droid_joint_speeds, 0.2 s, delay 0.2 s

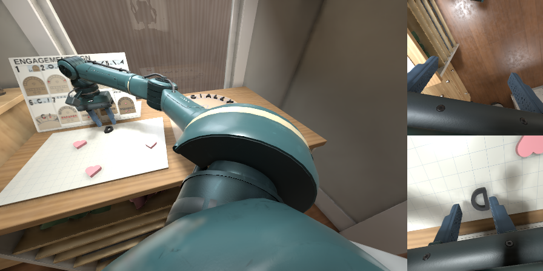R joints 86 41 -70 50 76 -103 62, 588 -399 873, -2 0 -100, 82 58 -2, 44. L joints 154 34 -120 91 -40 101 -131, 378 176 1136, 0 0 -100, 0 100 0, 110. Torso joints 259. Base. Head -72 40. Camera 56 -80 1196, 24 -73 -64, -95 -31 0

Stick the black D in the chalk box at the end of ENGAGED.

[0.00, -0.02, 0.00, -0.03, 0.00, 0.00, -0.01, 0.60, 0.00, 0.00, 0.00, 0.00, 0.00, 0.00, 0.00, 0.00, 0.000, 0.000, 0.000, 0.00, 0.00, 0.00]
